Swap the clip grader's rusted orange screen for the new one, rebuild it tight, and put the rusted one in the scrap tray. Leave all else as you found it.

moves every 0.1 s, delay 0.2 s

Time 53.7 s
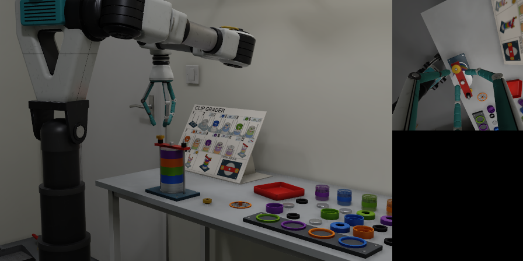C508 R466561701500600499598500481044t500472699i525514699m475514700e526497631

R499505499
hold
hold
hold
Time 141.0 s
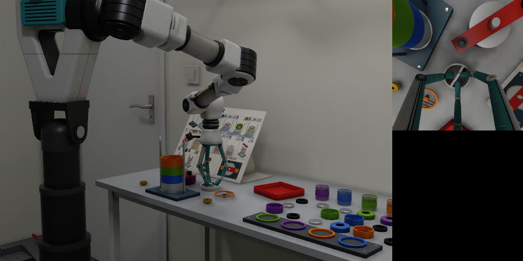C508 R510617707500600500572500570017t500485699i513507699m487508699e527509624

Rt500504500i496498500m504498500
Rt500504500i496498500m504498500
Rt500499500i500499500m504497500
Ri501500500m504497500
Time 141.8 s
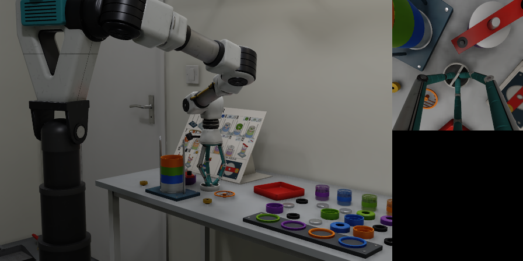C508 R510617707500600500572500570008t500487700i509506700m495504700e527509624

R498487500m505495497
R496474499501500500500i496496498
R492460496e513480494
R485448492m504495498e515475493
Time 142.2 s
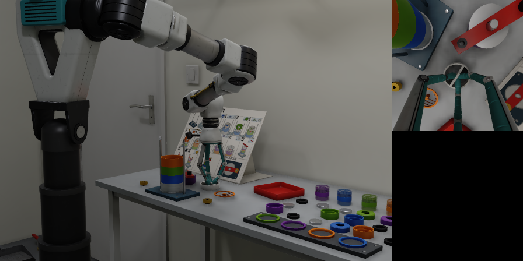C508 R510615707500600500572500570004t500489699i506504699m495504699e527509623

R477438489e515470493
R472433487e514469492
R469431486499501500500
R466434484i497495498
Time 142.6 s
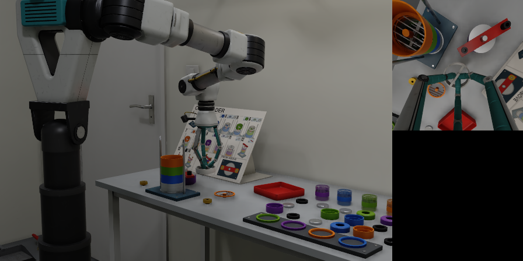C508 R506600705500600501572500570004t500489699i506504699m495504699e532501620

R460438481499501500500
R454454478
R446478475500501500500
R450503476m503494498e496506505
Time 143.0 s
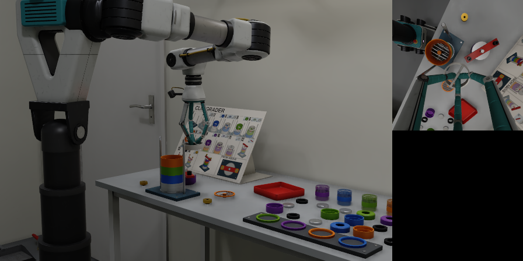C508 R493575699500600501573499569004t500489699i506504699m495504699e535491619

R461522482e494513506
R478527490e495513504
R489524495
R495515498
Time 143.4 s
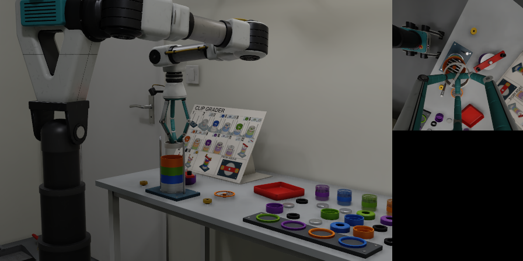C508 R479575693501600501573499568004t500489699i506504699m495503699e534491620

R498507499
Ri498495499m503494498
hold
hold
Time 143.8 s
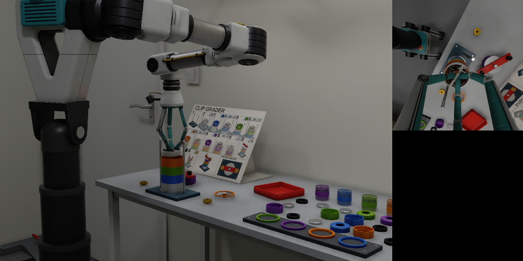C508 R477582692500600500573500568004t500489699i506504699m495503699e533494621

hold
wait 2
R499504500
R499509500
R499515500499500500500
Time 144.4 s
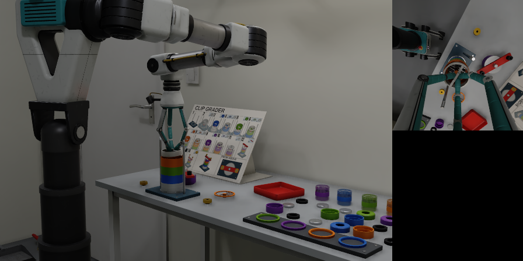C508 R477582691500600500573500568004t500489700i507504699m495503699e533495621

R498516500
R498514500
R498511499
R499507499
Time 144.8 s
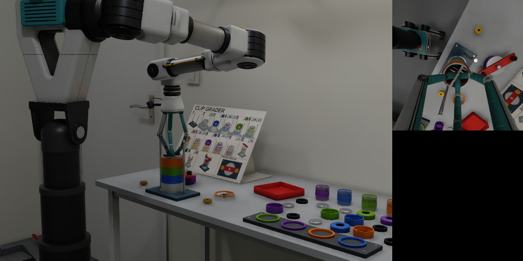C508 R477587692500600499573500568004t500489700i507503699m495503699e533497621

hold
hold
hold
R499499500500499499500t500505498i498497499m502496499
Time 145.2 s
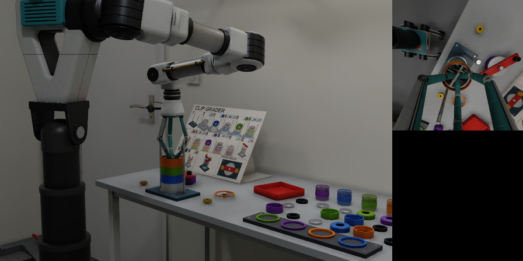C508 R477590691500600500573500568004t500489700i507503699m495503699e532499621

R499499500500498499500t500502500i499499500m501499500
R498499500500497500500t500499500i501500500m499500500
R498498500500497500500t500499500i501500500m499500500
R498492499500500500500t500498500i502501500m498501500
R499484499500503500500t500498500i503501500m497501500
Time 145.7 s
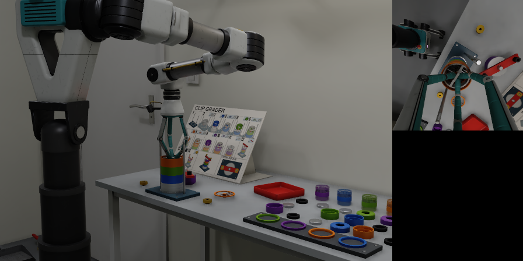C508 R477590692500600500572500570005t500488700i507504699m494504700e532499621

R499473499t500495500i506503500m493503500
R499466501500503500500i506503500m493504500
R501464508500503500500t500498500e502480504
R503466519500506500500i502502500
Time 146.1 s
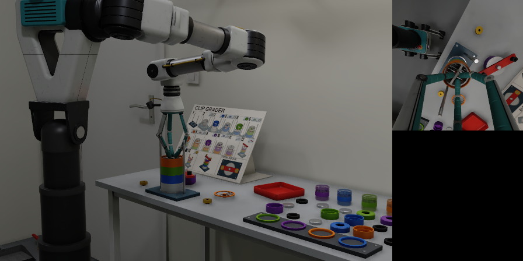C508 R477585691500600500573500569013t500484700i510506699m491505699e533497621

R508478537500513500500
R512492553500519499500m499500500
R514510563500523499500
R514523563500525500500e469512535
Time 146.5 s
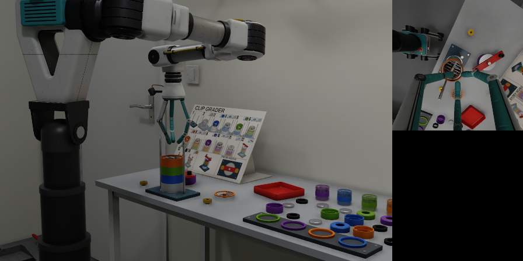C508 R478574697500600500577500563022t500482700i515509699m486509700e532491624

R513533558501524500500
R513537551501522499500
R509538538501517499500
R506535526501512499500
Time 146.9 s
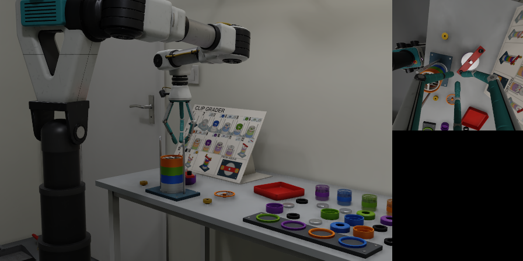C508 R483580718499600499592501539022t500482700i515509699m485509700e522494636

R502529513
R501521505502503499500
R500512500
hold
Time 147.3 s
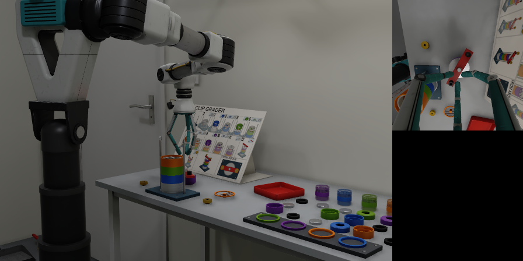C508 R486593729500600499597501523022t500482700i515509699m485509700e512501643

hold
hold
hold
hold
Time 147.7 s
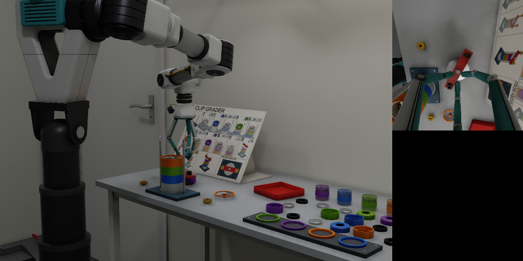C508 R486596730500600500597500523022t500482700i515509699m485509700e512503643

hold
R499502500500499500500t500495500i505503500m495503500
R499507500t500489500i510505500m490506500
R499514500500498500500t500485500i514508501m487508500
R498519500500498500500t500484500i515508500m485509500e493507503
R498522500500498500500t500484500i515509500m485509500
R499524500t500483500i515509500m485509500
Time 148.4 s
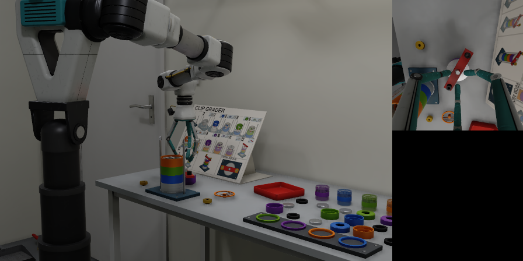C508 R487598730500600500597500524044t500471700i524514699m476514700e511504643

R499525499t500484500i514508500m486508500
R499525499
R498522499
R498519499
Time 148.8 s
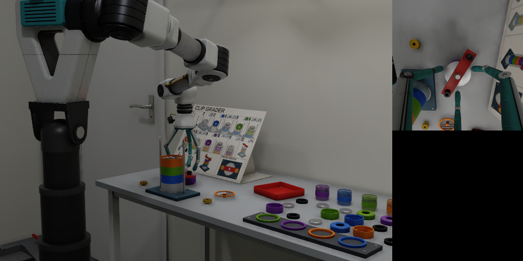C508 R487606730500600500597500525083t500452700i541524700m459524700e508508644

R499515499
R499510500
R499506500
hold
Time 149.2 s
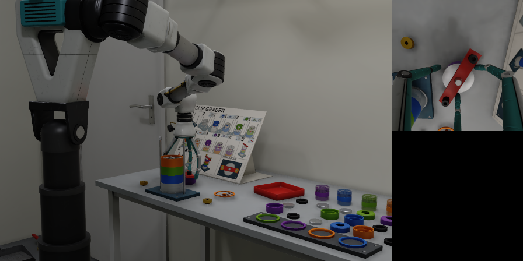C508 R487614730500600500597500525097t500445700i547527700m452528700e505512644

hold
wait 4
Rt500505500i495497500m505497500
Rt500511500i490494500m509494500
Rt500511500i490494500m510494500
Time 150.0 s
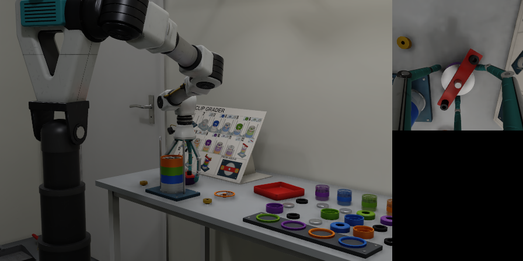C508 R487616730500600500597500525097t500445700i547527700m452528700e504513644

Rt500512500i490494500m510494500
Rt500503499i496498499m504498499
Rt500508498i488493498m512493498
Rt500514497i480488496m520489496
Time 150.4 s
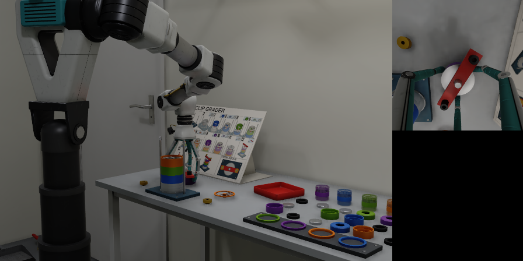C508 R487616730500600500597500525077t500455700i539522700m461522700e504513644

Rt500516497i478487495m522488495
R499495499m521488496
R499489499
R499481499
R498475499
R498471499e509484500
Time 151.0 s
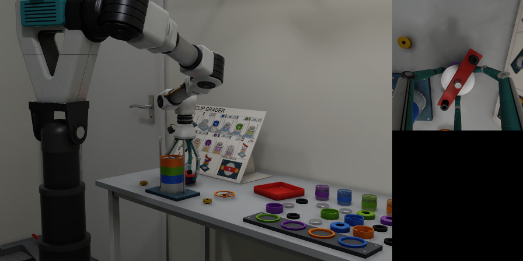C508 R487615730500600500597500525074t500457699i538522699m462522699e505512644

R499468499
R498467496500499500500
R496467491500496500500
R495463485499494500500i480490497m521485496
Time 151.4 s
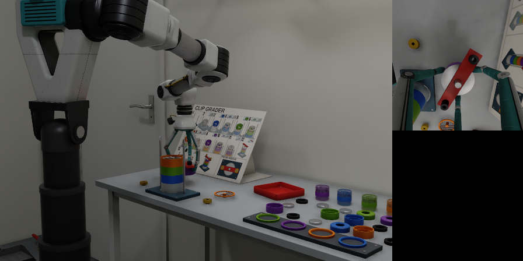C508 R487607730500600500597500525073t500457699i537521699m462523699e508507644

R493458479499491500500
R492452474499489500500i482491497m520484496e526476484
R491449471500488500500e527473483
R491446469500487500500e526472482
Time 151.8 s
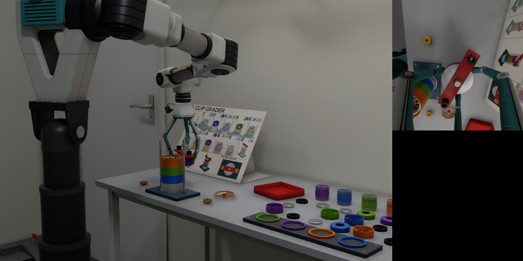C508 R485593725500600500594500533073t500457699i535521699m462523700e515502640

R490445468499487500500e523473482
R490445468499486500500i483489496m520483495e521473482
R489446468499485500500e519474482
R489449465499485500500e519475480
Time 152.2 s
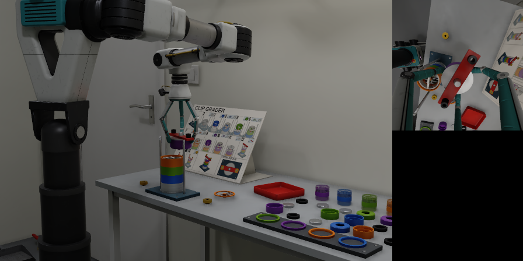C508 R482575714500600500588499547073t500457699i535521699m462523700e524493634

R488453461499487500500e518478479
R488468459499488500500e517485478
R488488459499489500500e515496478
R489512465499492500500e511506482
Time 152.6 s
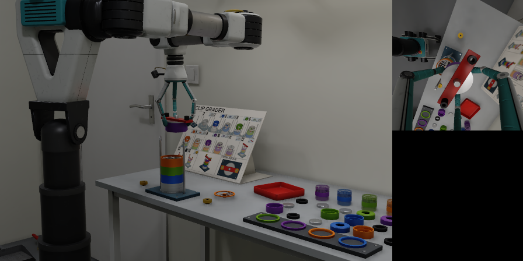C508 R479559702500600501579499561073t500456699i535521699m461522700e531484627

R492528477499495500500
R495535488i484490497m520483495
R497533496
R498527499
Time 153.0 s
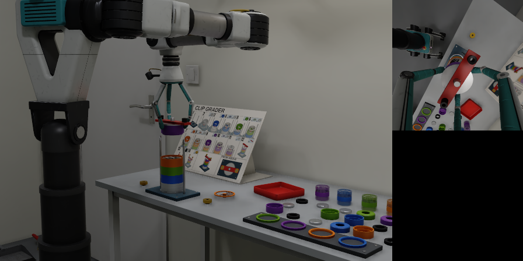C508 R476563691500600500573500568073t500456699i535521699m461522700e535484621

R498519499
R498512499
hold
hold
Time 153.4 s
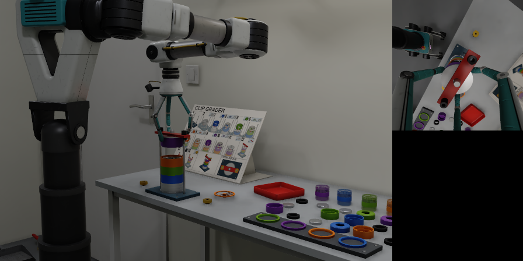C508 R476572691500600499573500568073t500456699i534521699m461522700e534490621

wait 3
Rt499516498i486490497m520483495
hold
hold
R498499501t499516498m521482495
R497500503
R497503503
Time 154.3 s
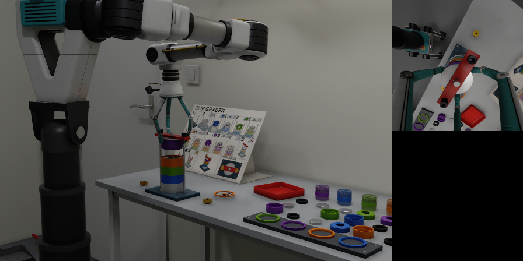C508 R476573691500600500573500568073t500456699i535520699m461521700e534491621

R498505502
R498504500t499516498i487491498
hold
R498499499
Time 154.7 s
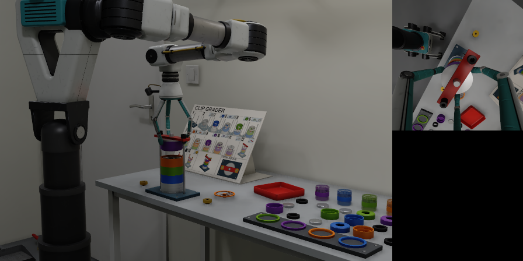C508 R476575692500600500573500568073t500456699i535520699m461521700e533492622

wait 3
Rt499517498i488491497m521482494
hold
hold
R499499499501500501500t499517498m519483495
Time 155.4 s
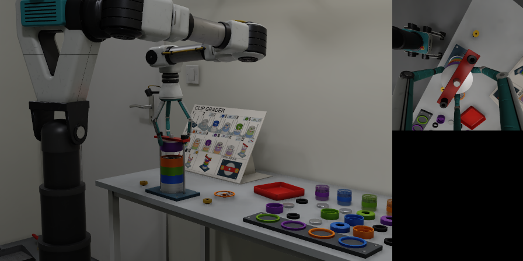C508 R476576692500600500573500568073t500455699i535520699m461521699e533492622

R500500499
R500504499
R499508500
R499511500
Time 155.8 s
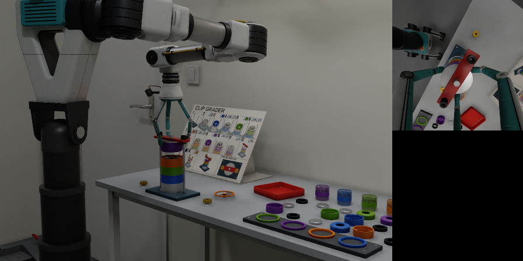C508 R476576691499600500573500568073t500455699i535519699m461521699e534493621

R498512500t499517498i489492498m519482495
R498512499
R498511499
R499507499
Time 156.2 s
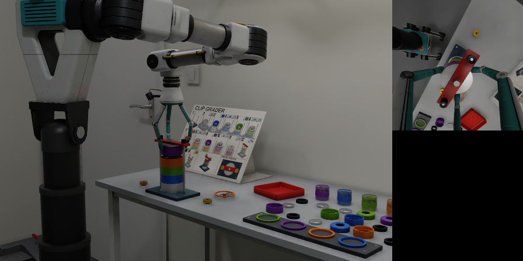C508 R476579692499600500573500568073t500455699i535519699m461521699e533495621

R499503500
hold
hold
hold
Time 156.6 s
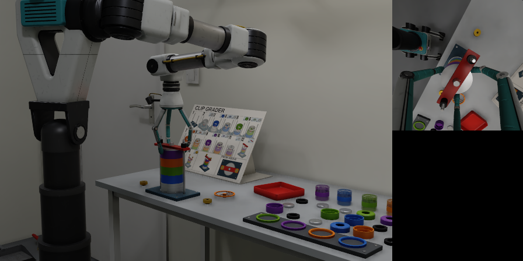C508 R476583692499600501573500568073t500455699i535519699m461520699e533496621

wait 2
R499501499t499509499i495496499m510491498
R499501499500498500500t500499500i500500501m500500501
R499501499500497500500i501500500m499500500
R499499499t500499500i501501500m499501500
R499492499500500499500t500498500i502501500m499501500e502494499
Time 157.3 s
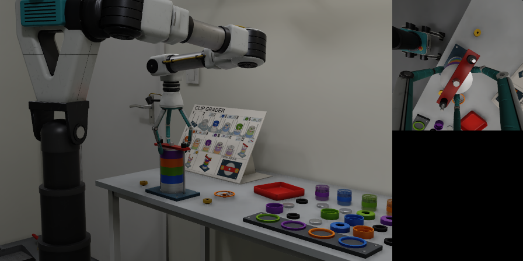C508 R476583692499600501572500569076t500453699i536520700m460521700e533496621

R499481499500503499500t500498500i502501500m498501500e503487500
R498469500t500494500i508505500m496503500
R498462500500502500500t500496500
R498457500t500499500i505504500m498503500
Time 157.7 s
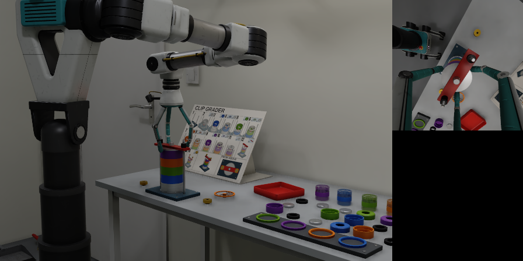C508 R476580691500600501573500569081t500451699i538521700m458522700e533495621

R500457498500499500500
R504460494500492500500
R511466487499482500500
R523478474499465500500
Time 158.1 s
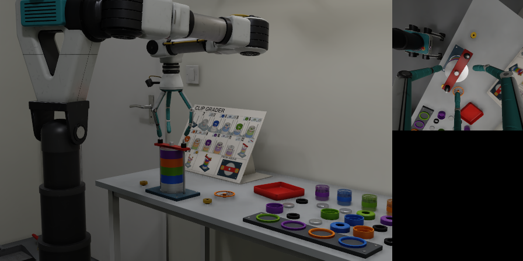C508 R476567692500600501573500568090t500448699i544526700m456525700e535488621

R533488463500450500500e522488455
R541496455500439500500e525491442
R543499453500435499500e523491438
R543501453500433499500
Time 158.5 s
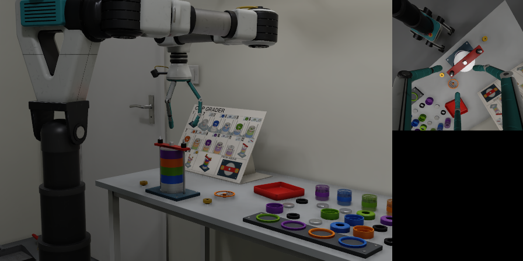C508 R485559683499600501538500593090t500448699i544526700m456525700e540483612

R541504455500435499500
R535514461499443499500
R526525470499456499500
R516536482499473499500
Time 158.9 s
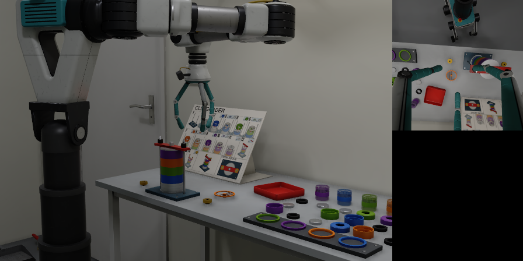C508 R500560667499600501462498593090t500448699i544526700m456525700e547481590

R507541491
R501544497
R499545499500499500500e498516500
R498545499e498515501
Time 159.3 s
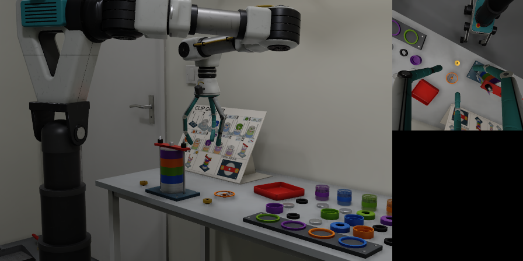C508 R506570661499600500436499577090t500448699i544526700m456525700e548485580

R498545499
R498545499
R499544500
R498544500
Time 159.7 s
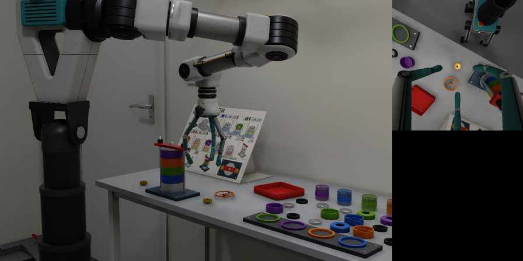C508 R506588660499600500435500576090t500448699i544526700m456525700e547490582

R498542500
R498535499
R498525499
R499513500
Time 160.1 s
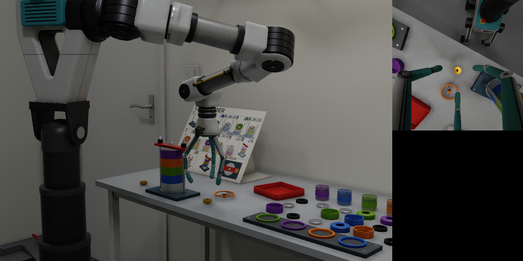C508 R506603660499600500435500576090t500448699i544526700m456525700e546498584

R499505500
hold
hold
hold
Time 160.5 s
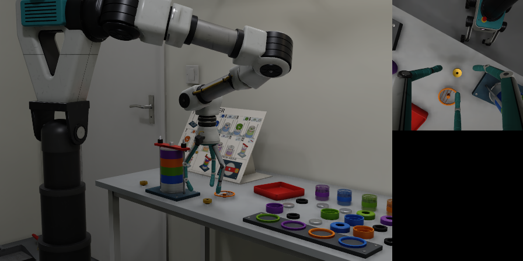C508 R506608660499600500435499576090t500448699i544526700m456525700e545501585

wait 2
R499504499t500506500i495497500m505497500
R500510499500500499500t500511500i490494500m510494500
R500518499t500512500i490494500m510494500e498505504
R499522499t500512500i490494500m510494500
R499521499t500512500i490494500m511494500
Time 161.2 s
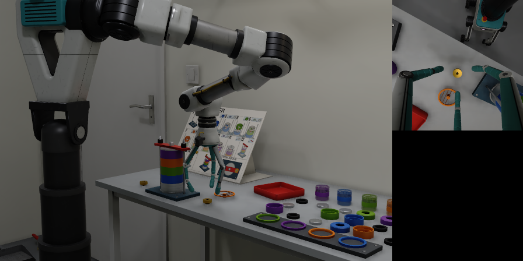C508 R506610660500600500435500576079t500455699i540523700m460523700e544502585

R499516499t500502500i496498500m504498500
R499509500t500508499i489494498m511494498
Rt500503500i497498500m503498500
Rt500505499i495497499m506497499
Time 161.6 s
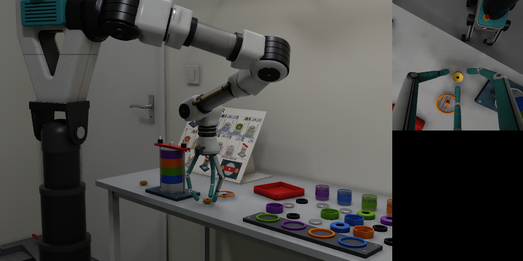C508 R506616660500600500435500576052t500468699i529516700m472516700e543504587

Rt500510498i488493497m512493497
Rt500500501i501501501m498501501
hold
Ri508505502m491505502
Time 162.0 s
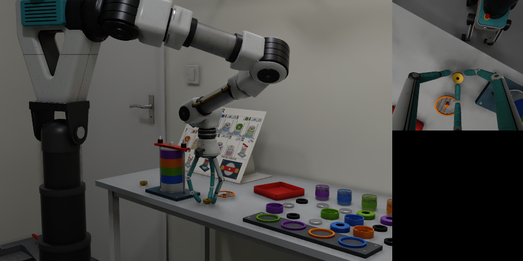C508 R506618660500600500435500576034t500475698i520511698m481511698e543505587

Rt500498500i503501500m497502500
hold
Rm501500500
hold
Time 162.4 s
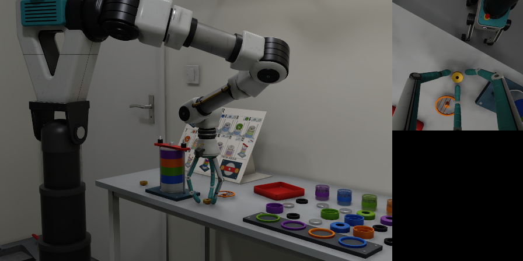C508 R506618660500600500435500576045t500472700i525514700m475514700e543505587

hold
Rt500506500i495498500m505497500
Rt500511500i490495500m509494500
Rt500512500i490494500m510494500
Rt500503499i496497499m505497499
Rt500506497i491495496m509495496
Rt500510496i486492494m514492494
